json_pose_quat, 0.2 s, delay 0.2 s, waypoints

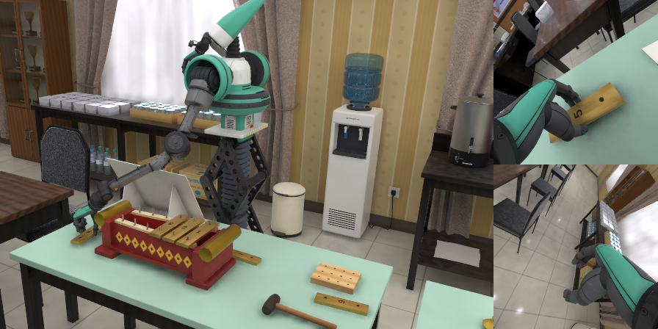R 451 -345 566, 1 0 -100, 98 -19 1, 54, tips 15 12 125, 24 81 125, 7 81 126, -10 40 66, -21 39 59. L 345 582 20, -1 0 -100, -99 -15 1, 39, tips 15 -15 125, 24 -69 126, 6 -69 125, -10 -41 57, -21 -40 53. Base. Camera -950 1819 867, 41 -86 -30, -90 -44 4
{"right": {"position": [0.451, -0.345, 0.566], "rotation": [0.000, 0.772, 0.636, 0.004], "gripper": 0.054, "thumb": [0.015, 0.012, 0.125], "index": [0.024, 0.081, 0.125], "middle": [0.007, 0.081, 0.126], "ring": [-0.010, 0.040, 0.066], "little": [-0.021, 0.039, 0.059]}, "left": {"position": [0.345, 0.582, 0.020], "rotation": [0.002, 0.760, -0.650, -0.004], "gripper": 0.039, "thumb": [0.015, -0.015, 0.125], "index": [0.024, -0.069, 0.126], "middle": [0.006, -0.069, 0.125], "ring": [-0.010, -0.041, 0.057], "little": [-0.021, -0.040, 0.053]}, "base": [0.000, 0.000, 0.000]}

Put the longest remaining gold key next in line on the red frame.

{"right": {"position": [0.449, -0.346, 0.566], "rotation": [0.000, 0.772, 0.636, 0.005], "gripper": 0.053, "thumb": [0.015, 0.013, 0.125], "index": [0.023, 0.081, 0.125], "middle": [0.007, 0.082, 0.126], "ring": [-0.010, 0.041, 0.064], "little": [-0.021, 0.040, 0.059]}, "left": {"position": [0.313, 0.583, 0.101], "rotation": [0.004, 0.760, -0.650, 0.000], "gripper": 0.025, "thumb": [0.018, -0.054, 0.113], "index": [0.021, -0.047, 0.119], "middle": [0.005, -0.049, 0.117], "ring": [-0.010, -0.041, 0.058], "little": [-0.021, -0.041, 0.051]}, "base": [0.000, 0.000, -0.001]}
